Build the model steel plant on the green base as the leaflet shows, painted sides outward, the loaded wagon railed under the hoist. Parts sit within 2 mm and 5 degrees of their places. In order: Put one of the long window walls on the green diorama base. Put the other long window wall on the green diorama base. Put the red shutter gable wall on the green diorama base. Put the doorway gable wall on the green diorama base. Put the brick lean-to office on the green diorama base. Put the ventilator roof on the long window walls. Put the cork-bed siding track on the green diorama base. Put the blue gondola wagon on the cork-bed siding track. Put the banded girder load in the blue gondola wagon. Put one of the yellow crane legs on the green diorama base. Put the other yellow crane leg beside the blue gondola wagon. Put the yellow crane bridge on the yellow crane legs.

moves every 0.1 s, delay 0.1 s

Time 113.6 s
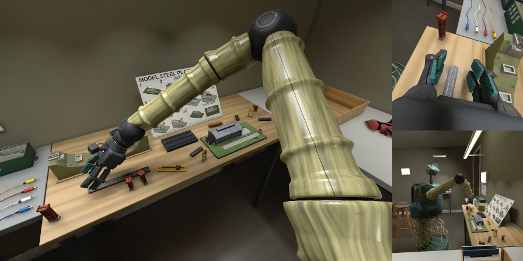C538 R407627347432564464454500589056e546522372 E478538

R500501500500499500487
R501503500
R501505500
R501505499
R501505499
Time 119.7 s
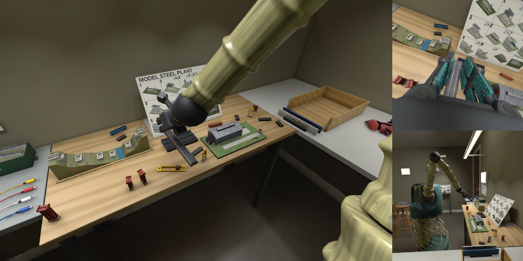C538 R474593381460565565585501552024e567463311 E478538

R542504517500519499500e489494489
R543504517500519499500e489495491
R543504517500520499500e489496494
R543505517500520499500e488497497
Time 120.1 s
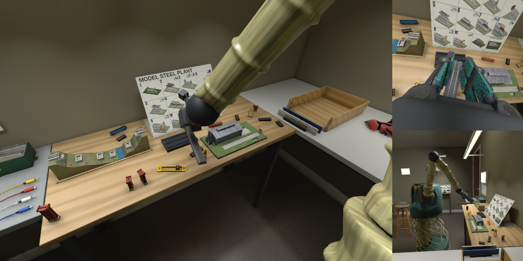C538 R493595389479565573596500527024e566461307 E478538

R543506517500519499500e488499500
R543507517500519499500e489500503
R544508517500519499500e489501506
R543509517500519500500e488503508
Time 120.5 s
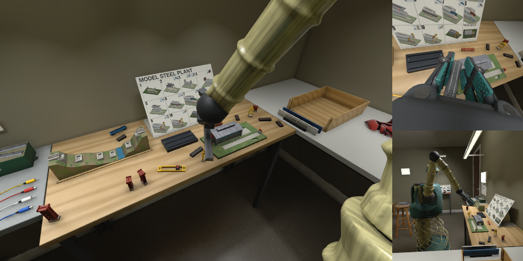C538 R512597396502565576600500498024e563461307 E478538

R543509518501519500500e488504511
R543509518500519499500
R542511517500519499500
R541512517500519499500
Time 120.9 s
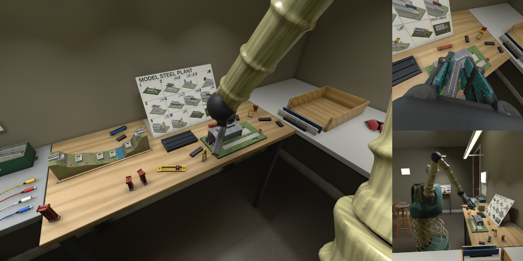C538 R531602404523565573595500470024e559463312 E478538

R540513518500519499500
R539514517500519500500e491512522
R538516517500518500500e492514524
R537517517500518499500
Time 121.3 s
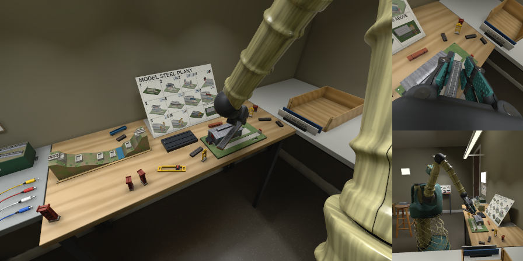C538 R549607412542565563583500444024e557467321 E478538

R535519517500519499500
R531523517500519500500
R527526516500517500500
R521528513500514499500
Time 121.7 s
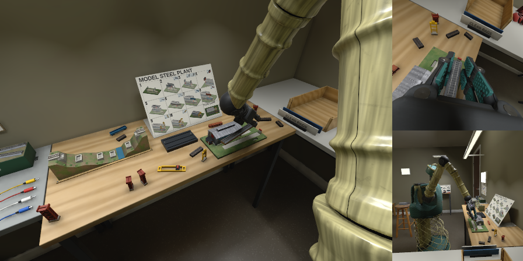C538 R565616420559565549564500423024e555476333 E478538

R513527509500510500500
R506521505501506500500
R502515502501503500500
R500508500
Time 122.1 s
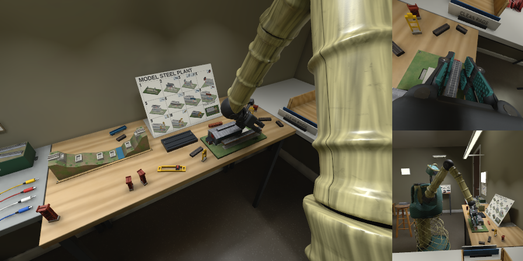C538 R572628424566565538550500414024e553486345 E478538

R500504500
R500501500
hold
hold
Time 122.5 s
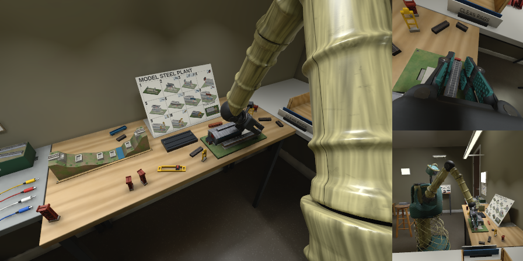C538 R572630424566564538550500413024e553488347 E478538

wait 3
R500502500
R500504500
R500505500
R500504500
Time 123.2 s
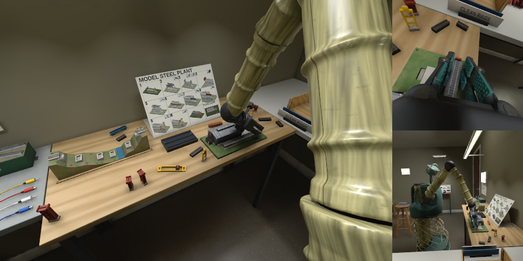C538 R572632424566564538550500413024e553488348 E478538

R501503500
R501503500
R501502500
R501501500
